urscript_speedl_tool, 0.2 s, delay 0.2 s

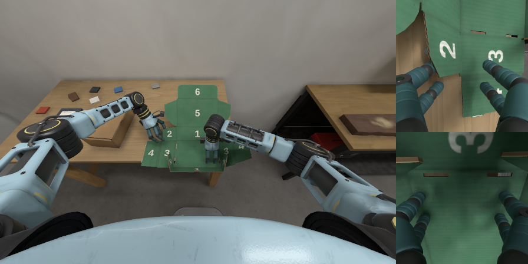R 63 628 304, 0 100 0, 0 0 -100, 100, tips 19 -58 131, 19 58 131, -19 58 131, -19 -58 131. L -198 601 384, 39 88 -26, -1 -28 -96, 56, tips 18 36 131, 19 -36 131, -19 -36 131, -19 36 131. Base. Head 0 56. Camera 1493, 0 83 56, 100 0 0

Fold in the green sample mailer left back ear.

speedl(in_tool([-0.003, 0.001, -0.001, 0.00, 0.00, 0.00]), a=5) # right
rq_move(28) # right
set_thumb([0.000, -0.002, 0.006]) # right
set_index([0.000, 0.000, 0.000]) # right
set_middle([0.000, 0.000, 0.000]) # right
set_ring([0.000, 0.000, 0.000]) # right
speedl(in_tool([0.095, 0.104, 0.034, -0.29, 0.17, -0.18]), a=5) # left
rq_move(127) # left
set_thumb([0.000, 0.000, 0.000]) # left
set_index([0.000, 0.000, 0.000]) # left
set_middle([0.000, 0.000, 0.000]) # left
set_ring([0.000, 0.000, 0.000]) # left
set_base([0.000, 0.000, 0.00])
set_head([0.00, 0.00])
